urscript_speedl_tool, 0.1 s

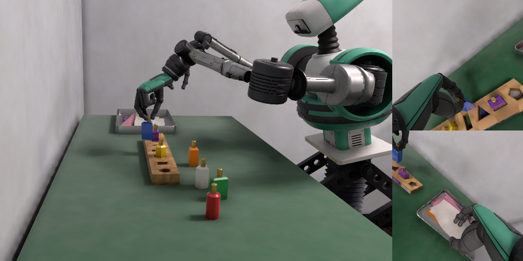R -66 200 1534, 1 100 0, -96 1 -29, 32, tips 15 23 124, 23 70 125, 7 70 125, -10 40 66, -21 39 60. L -133 242 1134, -2 100 -2, 98 2 20, 3, tips 15 -37 124, 23 -53 125, 6 -57 126, -10 -43 56, -22 -41 51. Base. Camera 370, 1 24 97, 100 -5 0

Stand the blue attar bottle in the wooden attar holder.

speedl(in_tool([0.000, 0.000, 0.000, 0.00, 0.00, 0.00]), a=5) # right
rq_move(169) # right
set_thumb([0.000, 0.000, 0.000]) # right
set_index([0.000, 0.000, 0.000]) # right
set_middle([0.000, 0.000, 0.000]) # right
set_ring([0.000, 0.000, 0.000]) # right
set_little([0.000, 0.000, 0.000]) # right
speedl(in_tool([0.035, 0.073, 0.024, 0.02, 0.00, -0.15]), a=5) # left
rq_move(255) # left
set_thumb([0.000, 0.000, 0.000]) # left
set_index([0.000, 0.000, 0.000]) # left
set_middle([0.000, 0.000, 0.000]) # left
set_ring([0.000, 0.000, 0.000]) # left
set_little([0.000, 0.000, 0.000]) # left
set_base([0.000, 0.000, 0.00])
